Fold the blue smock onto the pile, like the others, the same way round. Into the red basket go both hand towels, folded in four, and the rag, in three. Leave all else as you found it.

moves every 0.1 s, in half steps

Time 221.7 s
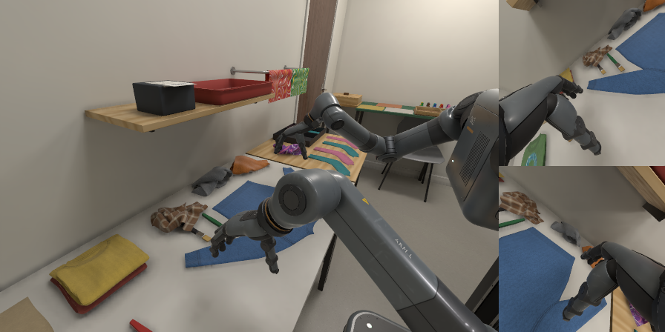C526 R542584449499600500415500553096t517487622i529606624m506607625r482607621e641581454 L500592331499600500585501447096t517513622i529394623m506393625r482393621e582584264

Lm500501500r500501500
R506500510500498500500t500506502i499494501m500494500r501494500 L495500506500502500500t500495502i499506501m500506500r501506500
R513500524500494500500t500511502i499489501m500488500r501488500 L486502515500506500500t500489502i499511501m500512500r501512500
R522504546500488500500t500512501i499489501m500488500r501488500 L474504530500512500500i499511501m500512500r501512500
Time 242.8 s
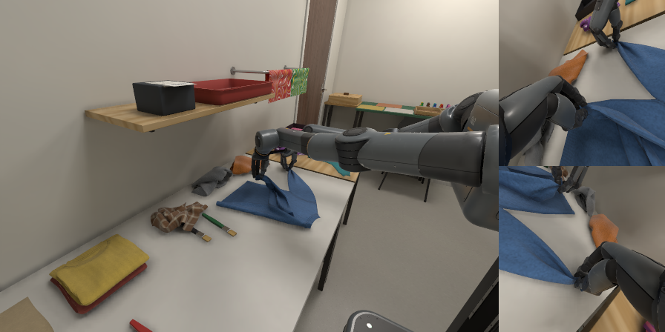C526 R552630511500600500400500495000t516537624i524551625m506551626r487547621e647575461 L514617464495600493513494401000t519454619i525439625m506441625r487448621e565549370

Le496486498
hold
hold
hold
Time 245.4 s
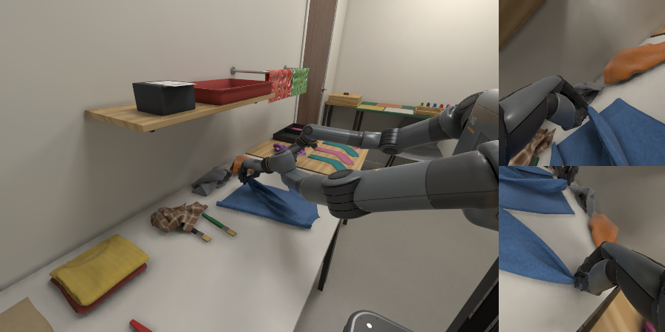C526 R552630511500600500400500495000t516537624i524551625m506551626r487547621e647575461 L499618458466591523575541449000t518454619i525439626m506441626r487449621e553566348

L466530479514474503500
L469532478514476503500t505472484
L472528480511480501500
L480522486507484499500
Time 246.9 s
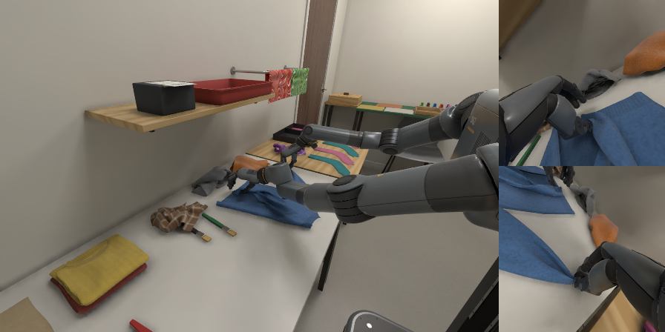C526 R552630511500600500400500495000t516537624i524551625m506551626r487547621e647575461 L491625453460588525583546468045t517484623i526422624m506422624r485426621e558570350

Lt500505500m500497500
Lt500499500
hold
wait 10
L499490502
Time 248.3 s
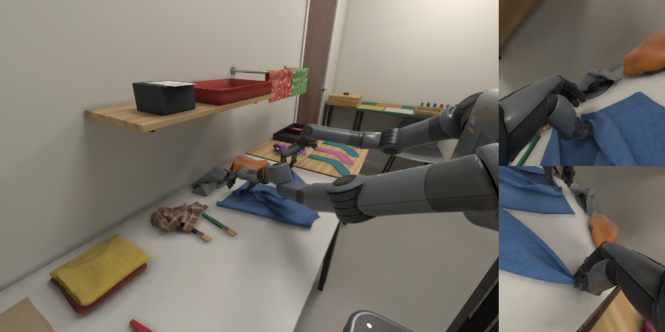C526 R552630511500600500400500495000t516537624i524551625m506551626r487547621e647575461 L491625453460588525583546468047t517485623i526421625m506421624r485422621e558570350

L499478502
L499464502e479484488
L496456498
L487464487496506503500
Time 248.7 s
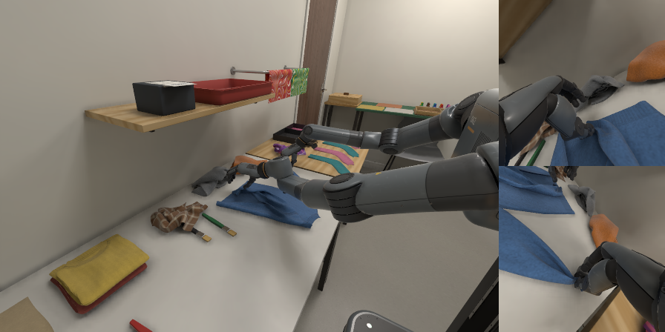C526 R552630511500600500400500495000t516537624i524551625m506551626r487547621e647575461 L491617453460588525583546468047t517485623i526421625m506421624r485422621e554568347

L476480472494512504500
L469490463494512504500
L468494460495512502500
L468496460495510502500
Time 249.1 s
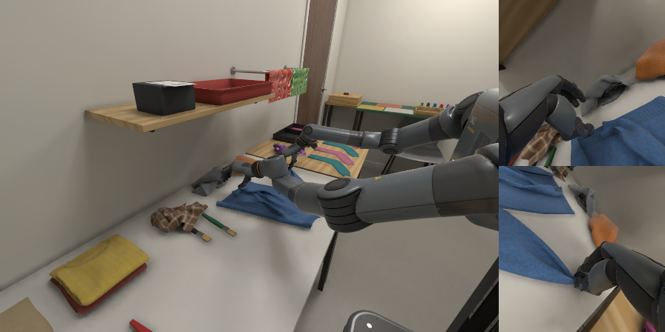C526 R552630511500600500400500495000t516537624i524551625m506551626r487547621e647575461 L486614445460588525578547459047t517485623i526421625m506421624r485422621e548566338

L466500461495510502500e477488457
L467508464496508503500e482490464
L467514464497506501500
L472528471
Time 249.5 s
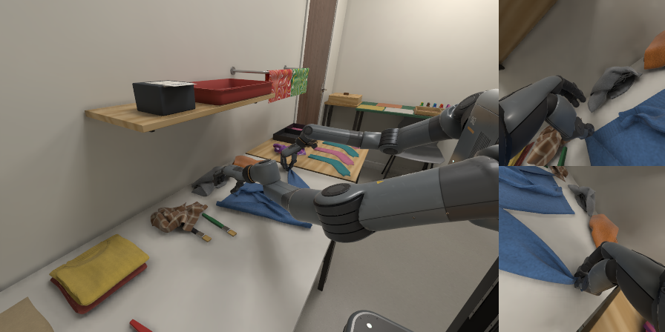C526 R552630511500600500400500495000t516537624i524551625m506551626r487547621e647575461 L479615437460588525575547453047t517485623i526421625m506421624r485422621e544565330

L478538478
L487538487
L491528491
L494516495
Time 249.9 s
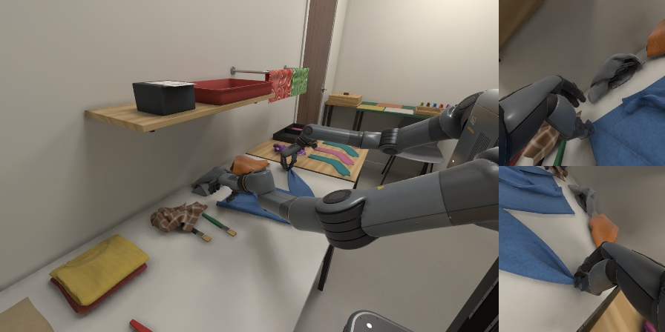C526 R552630511500600500400500495000t516537624i524551625m506551626r487547621e647575461 L475622433460588525575547453047t517485623i526421625m506421624r485422621e546568329

hold
hold
hold
L496504503
L496508503
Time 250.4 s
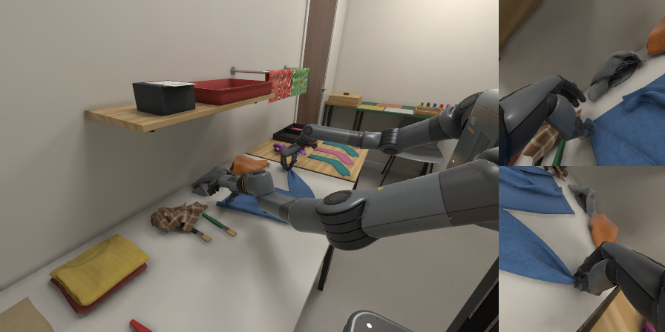C526 R552630511500600500400500495000t516537624i524551625m506551626r487547621e647575461 L475623433460588525575547453047t517485623i526421625m506421624r485422621e546568330

L496512503
L496514503
L496514504
L501510507
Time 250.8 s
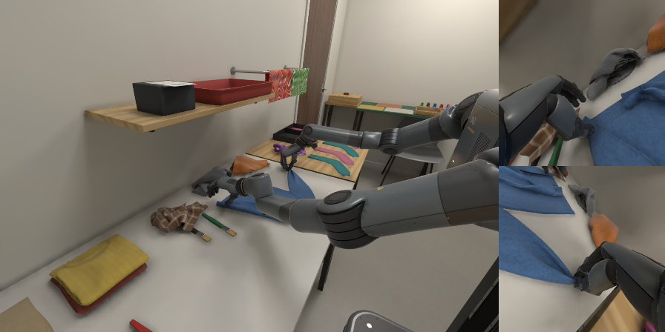C526 R552630511500600500400500495000t516537624i524551625m506551626r487547621e647575461 L474625433460588525575547453047t517485623i526421625m506421624r485422621e547569331

L505506512
L508502515
L507502517
L506502514
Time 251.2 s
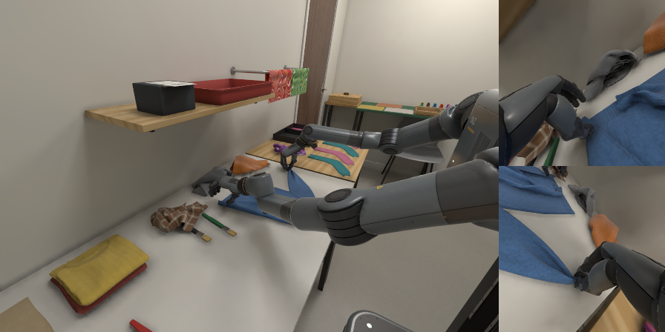C526 R552630511500600500400500495000t516537624i524551625m506551626r487547621e647575461 L476626436460588525575547453047t517485623i526421625m506421624r485422621e548570334

L507502512
L505500509
hold
hold
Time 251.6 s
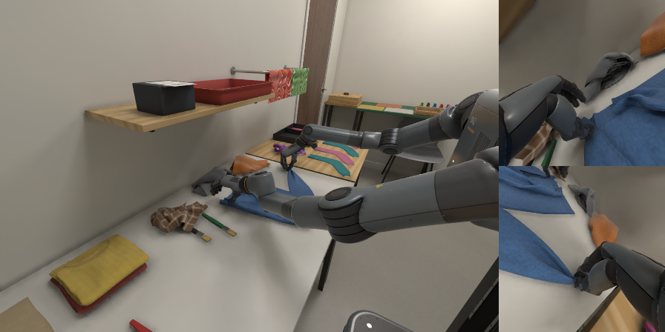C526 R552630511500600500400500495000t516537624i524551625m506551626r487547621e647575461 L477626438460588525575547453047t517485623i526421625m506421624r485422621e549570335

L499502502
hold
R500508500 L499500502
R498498495 L499486502
R496486489 L498470499e485482486
R493470483 L498450495499502497500e474470476
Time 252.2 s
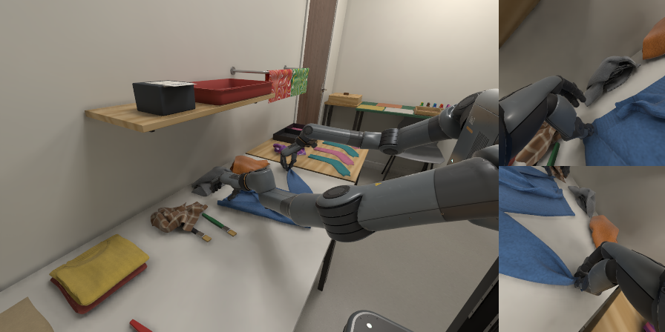C526 R552628510500600500400500495000t516537624i524551625m506551626r487547621e648575461 L477621438461589524575546453047t517485623i526421625m506421624r485422621e547568334

R489454477 L500438487496502496500e469464467
R487450471 L499442466495504493500
R488454470502502501500 L498458445493504492500
R488458465504504502500 L495470433491504491500
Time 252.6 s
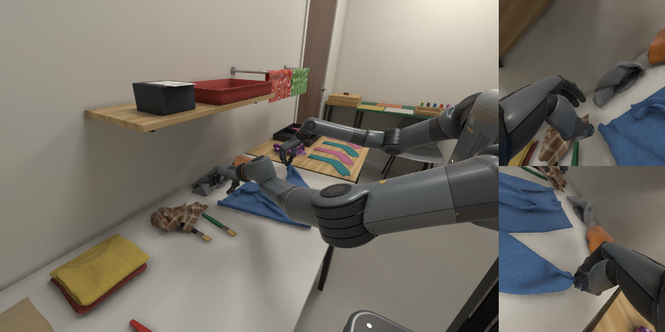C526 R549618503500600501400500496000t516538624i524551625m506551626r487547621e650575462 L476610429466591521576541449047t517485623i526421625m506421624r485422621e541561324

R490458462504504502500 L496478431494504490500
R490458462504506502500 L497480429495502493500
R493462461504506502500 L500484428495502493500e488466434
R492464458504506502500 L500486428495504493500
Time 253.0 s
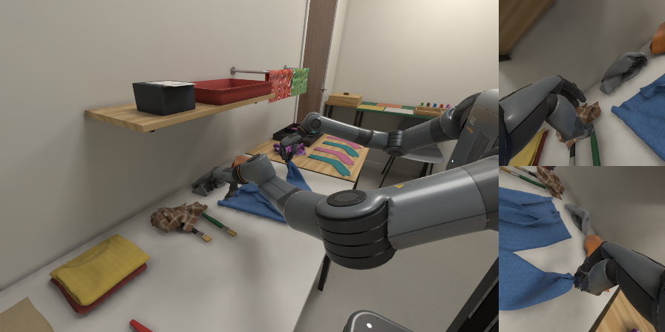C526 R547610495498600504400498500000t516538624i524551625m506551626r487547621e654577461 L476607414471594518577534446047t517485623i526421625m506421624r485422621e537555308

R492464458505506503500 L498488428495504493500
R490464457505504503500 L500492428495502493500
R490466457504504502500 L501492429493502492500
R490466457504506502500 L502496428493504492500
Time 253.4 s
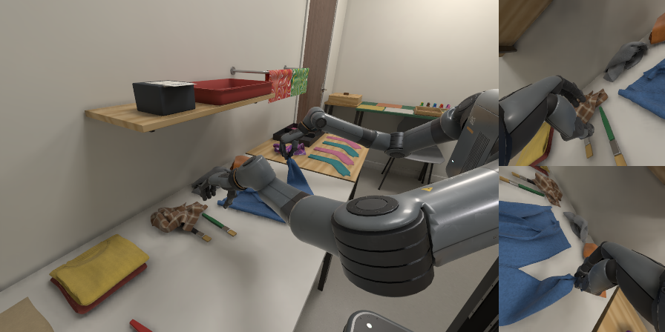C526 R545602486497600508400497504000t516538624i524551625m506551626r487547621e655578461 L476605398476596515577528442047t517485623i526421625m506421624r485422621e538548295

R491468455504506502500 L504498428493506492500
R487468454505506503500 L505498427493506492500e510456447
R485470454505506503500 L507498428494506490500
R484470456504506500500 L507498428494506490500
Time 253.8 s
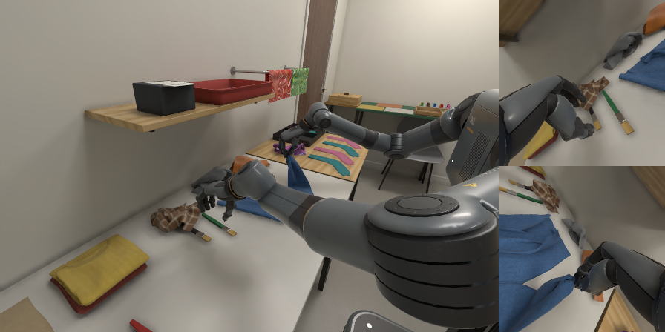C526 R543595476496599512400495508000t516538624i524551625m506551626r487547621e653579459 L478605382483598511576520438047t517485623i526421625m506421624r485422621e540540283

R484470456504506500500 L510500429494506490500
R483470454504506500500 L511500427493506492500
R483474454504506500500 L511500427493508492500
R482474455506506501500 L513498428494508490500
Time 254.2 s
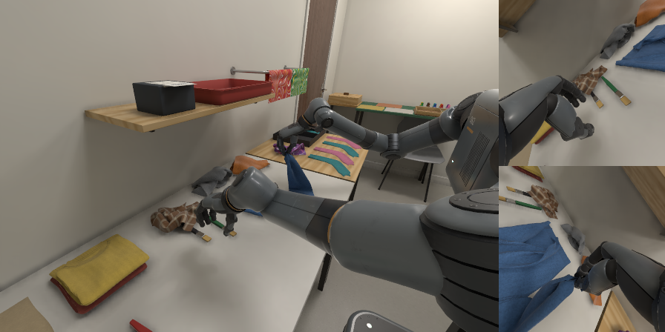C526 R539589467497599515401495513000t516538624i524551625m506551626r487547621e648579458 L480605366489599507573513433047t517485623i526421625m506421624r485422621e545532273

R481474453506506501500 L513498428495506491500
R479474452504506502500 L515500429495506493500
R479476452504506502500 L517500430493506492500
R478478454504506500500 L517500430493506492500
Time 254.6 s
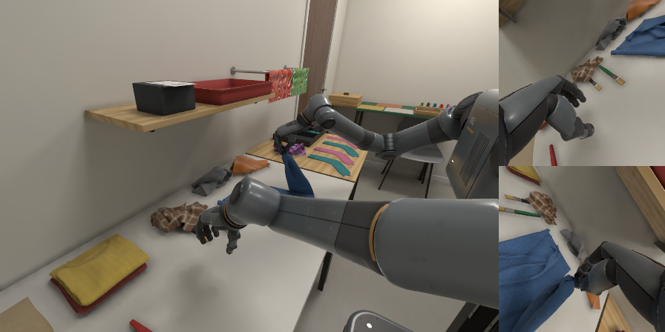C526 R534584456497598519402493517000t515538624i524551625m506551626r487547621e641579456 L484605351495600503571506429047t517485623i526421625m506421624r485422621e551524265

R479478456504506500500 L518498433494506490500
R482484464504506500500 L516500445495506493500
R486488473 L511498461496504496500
R494494486502502501500 L506500478497502496500
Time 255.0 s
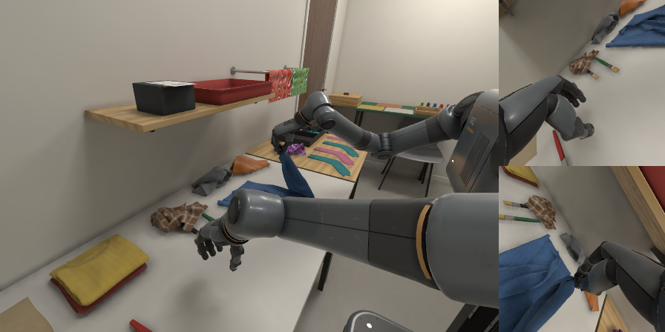C526 R531581449497598522402493520000t515538624i524551625m506551626r487547621e635577453 L487604340499600500568500427047t517485623i526421625m506421624r485422621e556519261

hold
hold
hold
hold
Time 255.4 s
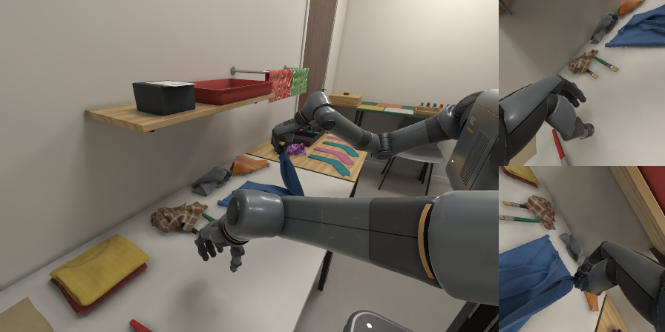C526 R531581449497597522402493520000t515538624i524551625m506551626r487547621e634577453 L487605340500600500568500427047t517485623i526421625m506421624r485422621e557518261

hold
hold
L501498498
hold
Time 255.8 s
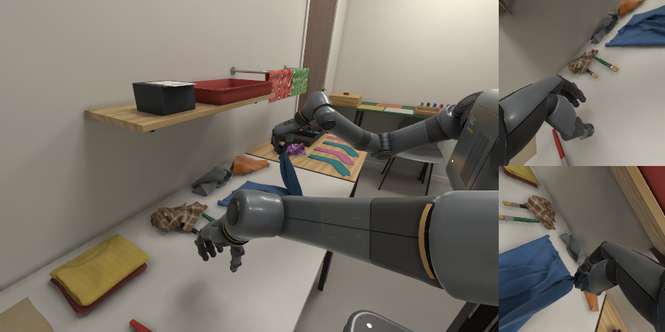C526 R531581449497597522402493520000t515538624i524551625m506551626r487547621e634577453 L487604340500600500568500427047t517485623i526421625m506421624r485422621e557518261

hold
hold
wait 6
R494500490500502500500
R488500479502502501500
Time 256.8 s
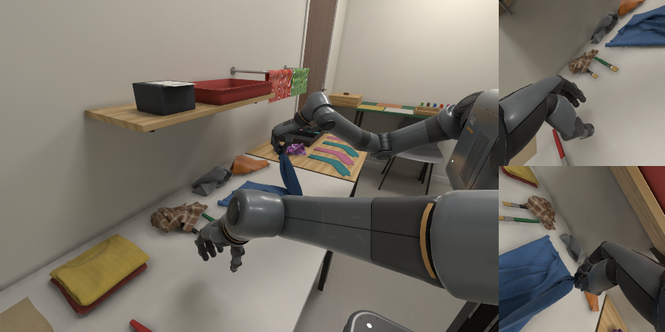C526 R530581448497597522402493521000t515538624i524551625m506551626r487547621e634577453 L487604340500600500568500427047t517485623i526421625m506421624r485422621e557518261

R482502464504504502500 L500500500
R476504453504506502500
R474506449504506500500
R472506448504506500500
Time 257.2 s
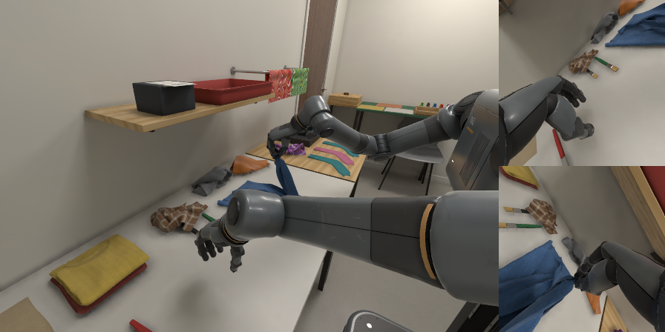C526 R525582438498597526403491524000t515538624i524551625m506551626r487547621e628577449 L487604340500600500568500427047t517485623i526421625m506421624r485422621e557518261

R471508450505506503500
R473510451505506503500
R474510454504506502500
R474512454504506502500e470490474
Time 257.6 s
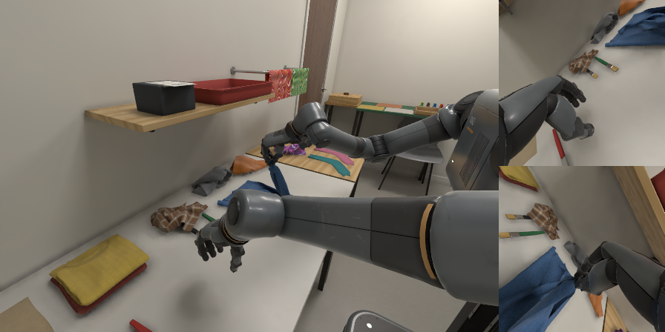C526 R519584428498596529405489529000t515538624i524551625m506551626r487547621e621576442 L487604340500600500568500427047t517485623i526421625m506421624r485422621e557518261

R472516453503506504500e470490474
R471518455503508504500e474492472
R473522455503506504500e476488477
R475524456502506505500e476482486
